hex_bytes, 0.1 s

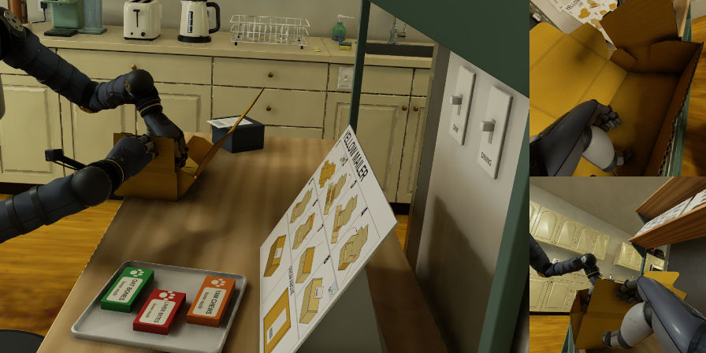R -271 461 1260, -5 57 82, 45 -72 53, 65, tips 15 7 125, 22 86 126, 4 88 125, -12 88 122, -28 90 109. L -234 547 1477, -1 100 1, -76 -1 65, 45, tips 15 -17 124, 21 -76 126, 4 -77 125, -12 -77 122, -28 -80 109. Base. Camera 1425, 2 35 94, 100 -5 0

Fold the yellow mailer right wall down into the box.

8168728718367AC7D54E0800800800800800800800800800800800800800800800800800800800800800741800800800800800800800800800800800800800800800800800800
